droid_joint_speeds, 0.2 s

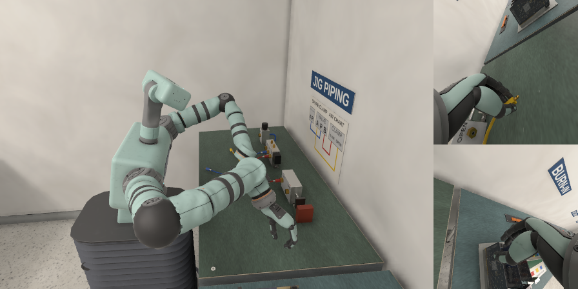R joints 131 99 -109 126 -140 103 -115, 491 -365 214, -1 0 -100, 71 -70 0, 25, tips 13 20 105, 17 58 105, 3 58 105. L joints 117 46 -108 111 -128 36 -131, 504 -11 69, -1 0 -100, -62 79 1, 10, tips 13 -27 104, 18 -49 105, 3 -50 105. Torso joints 143. Base. Camera 316 -907 781, 2 90 -44, 100 -5 -5

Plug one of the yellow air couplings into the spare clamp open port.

[0.00, 0.00, 0.00, 0.00, 0.00, -0.01, 0.00, 0.70, 0.000, 0.000, 0.000, 0.000, 0.000, 0.000, 0.000, 0.000, 0.000, -0.06, 0.00, 0.16, 0.18, -0.84, 1.00, 1.07, 1.00, 0.000, 0.000, 0.000, 0.000, 0.000, 0.000, 0.000, 0.000, 0.000, 0.000, 0.000, 0.000, 0.00]
